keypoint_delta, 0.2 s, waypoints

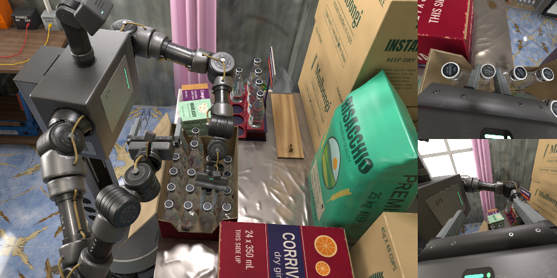R -132 727 648, 9 7 99, 99 -11 -8, 110. L 10 1082 570, -16 68 -71, -98 0 21, 29. Base. Camera 1279, 1 78 63, 100 -1 0

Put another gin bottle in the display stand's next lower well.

R500500500 L500491500528500493472500506 B500500500
